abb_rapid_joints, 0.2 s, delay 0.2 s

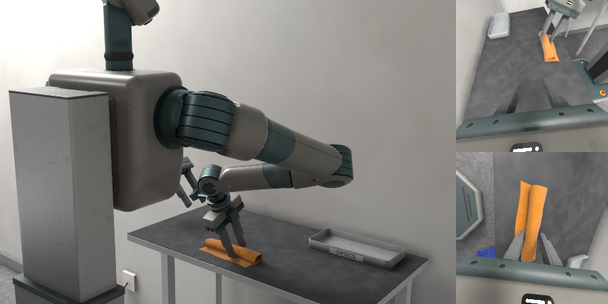R joints 70 17 -110 124 -143 93 29, 465 -28 28, 41 -3 -91, 91 -7 41, 41. L joints 69 57 -91 92 125 -54 -80, 578 232 98, -5 -71 -71, -100 7 0, 60. Torso joints 775. Base. Camera -787 -949 677, 78 59 -22, 61 -80 0
T_ROB_R: MoveAbsJ [69.8,16.9,-109.9,124.3,-142.6,92.8,28.7], vmax, fine, tool0;
T_ROB_R: g_MoveTo 40.7;
T_ROB_L: MoveAbsJ [69.0,56.7,-91.1,91.7,124.5,-54.1,-79.8], vmax, fine, tool0;
T_ROB_L: g_MoveTo 60.4;
Set_torso [774.6];
Set_base [0.0,0.0,0.0];

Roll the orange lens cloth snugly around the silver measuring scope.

T_ROB_R: MoveAbsJ [71.6,14.4,-98.4,105.1,-108.3,82.4,7.5], vmax, fine, tool0;
T_ROB_R: g_MoveTo 50.5;
T_ROB_L: MoveAbsJ [69.0,56.7,-91.1,91.6,124.6,-54.2,-79.9], vmax, fine, tool0;
Set_base [0.1,0.2,0.0];
